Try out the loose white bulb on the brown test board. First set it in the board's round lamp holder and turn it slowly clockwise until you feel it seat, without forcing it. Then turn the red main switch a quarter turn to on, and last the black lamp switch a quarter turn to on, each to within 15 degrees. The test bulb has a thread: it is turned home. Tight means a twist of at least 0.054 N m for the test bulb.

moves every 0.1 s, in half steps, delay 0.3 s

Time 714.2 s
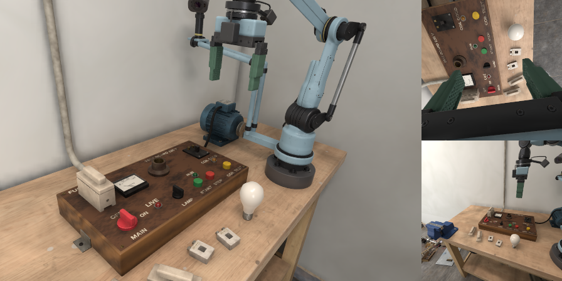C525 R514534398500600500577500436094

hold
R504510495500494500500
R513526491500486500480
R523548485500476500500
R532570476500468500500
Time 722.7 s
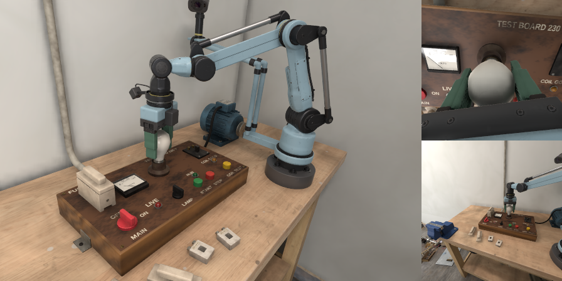C525 R473586409500600500555500583060

R500504500500584500500
R500504500500586500500
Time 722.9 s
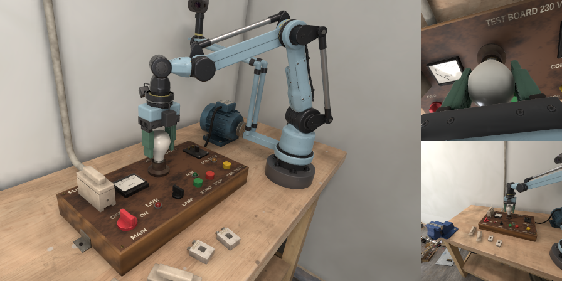C525 R473586409500600500578500563060

R500504500500584500500
R502504501498584499500
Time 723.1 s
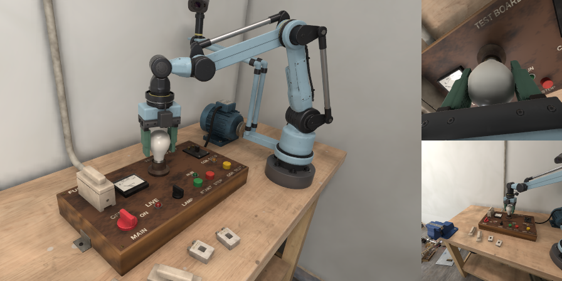C525 R473586409500600500593500537060

R502504501498584499500
R502502501500586500500
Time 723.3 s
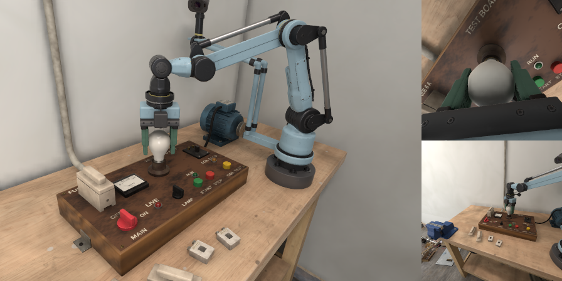C525 R472586409500600500600500507060

R502502501500586500500
R502502501500584500500
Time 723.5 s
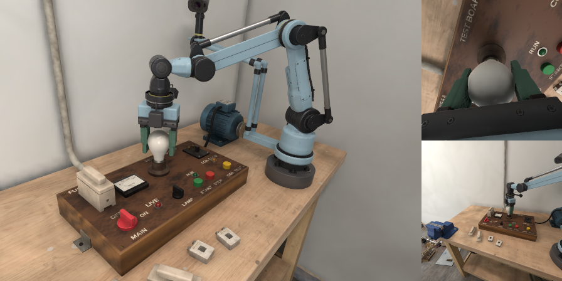C525 R472586409500600500597500477060

R502502501501584498500
R502502501501584498500
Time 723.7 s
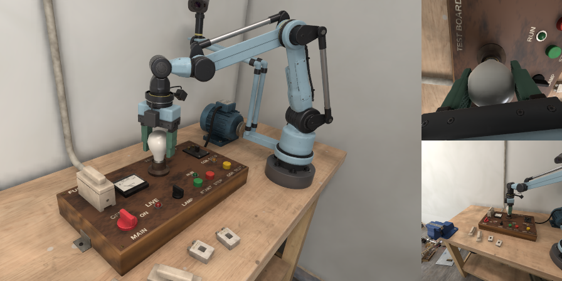C525 R472586409500600500586500449060

R502502501500584500500
R503502499500584500500
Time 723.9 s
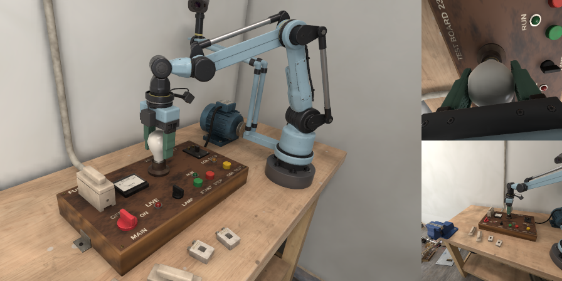C525 R472586409499600500567500426060

R503502499500584500500
R503502499500584500500
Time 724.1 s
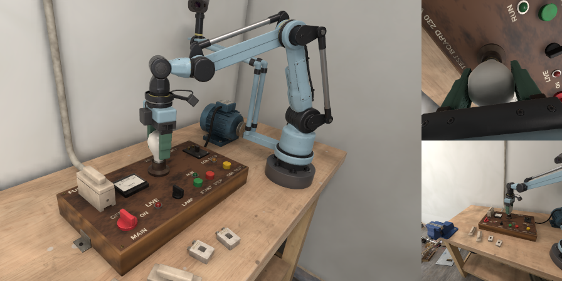C525 R472586409500600500542500409060

R503502499500586500500
R503502499500586500500
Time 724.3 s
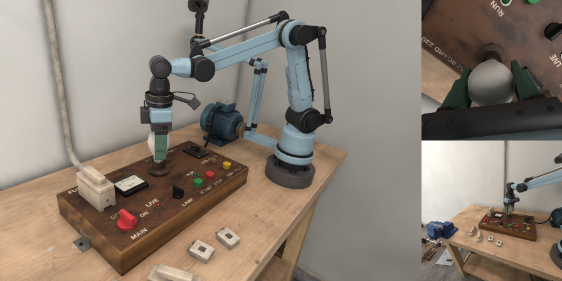C525 R472586409500600500513500401060

R503502499500584500500
R503502499500584500500
